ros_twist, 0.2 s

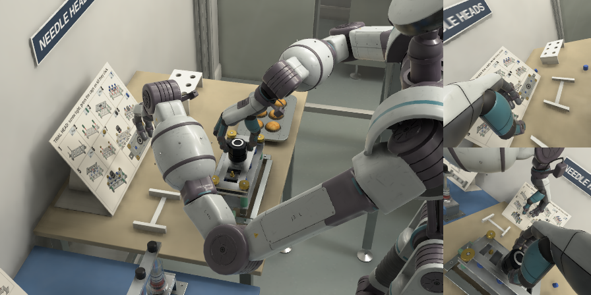R 505 -104 176, 1 1 -100, 98 19 2, 47, tips 21 24 153, 35 92 155, 9 92 155. L 748 -43 193, 0 0 -100, -82 58 0, 38, tips 21 -29 153, 34 -87 154, 9 -87 154. Base. Camera 92 1259 1349, 25 -73 -64, -95 -30 -3

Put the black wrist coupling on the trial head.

right_twist: {linear: {x: 0.005, y: 0.000, z: 0.002}, angular: {x: 0.00, y: -0.04, z: 0.90}}
right_gripper: {position: 0.048}
right_thumb: {thumb_x: 0.001, thumb_y: -0.010, thumb_z: 0.000}
right_index: {index_x: 0.000, index_y: 0.011, index_z: 0.000}
right_middle: {middle_x: 0.000, middle_y: 0.011, middle_z: 0.000}
left_twist: {linear: {x: 0.000, y: 0.000, z: 0.000}, angular: {x: 0.00, y: 0.00, z: 0.00}}
left_gripper: {position: 0.038}
left_thumb: {thumb_x: 0.000, thumb_y: 0.000, thumb_z: 0.000}
left_index: {index_x: 0.000, index_y: 0.000, index_z: 0.000}
left_middle: {middle_x: 0.000, middle_y: 0.000, middle_z: 0.000}
cmd_vel: {linear: {x: 0.000, y: 0.000}, angular: {z: 0.00}}
